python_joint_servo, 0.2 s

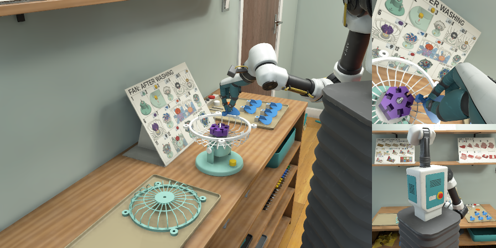R joints -16 23 131 -18 -98 67, 306 -393 203, 4 -8 -100, 47 -88 9, 0, tips 15 41 124, 16 54 125, 6 45 62, -10 43 56, -22 42 51. Torso joints 455. Base. Camera 602 651 627, -13 -90 -41, -99 15 -2
arm.servo_j([-0.287, 0.402, 2.283, -0.308, -1.706, 1.165])
arm.gripper.move(0.000)
arm.move_thumb(0.015, 0.041, 0.124)
arm.move_index(0.016, 0.054, 0.125)
arm.move_middle(0.006, 0.045, 0.062)
arm.move_ring(-0.010, 0.043, 0.056)
arm.move_little(-0.022, 0.042, 0.051)
torso.move(0.455)
base.move(0.000, 0.000, 0.000)

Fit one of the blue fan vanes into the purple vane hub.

arm.servo_j([-0.282, 0.393, 2.276, -0.313, -1.702, 1.159])
arm.move_thumb(0.016, 0.053, 0.120)
arm.move_index(0.018, 0.043, 0.121)
arm.move_ring(-0.010, 0.044, 0.055)
arm.move_little(-0.021, 0.041, 0.052)
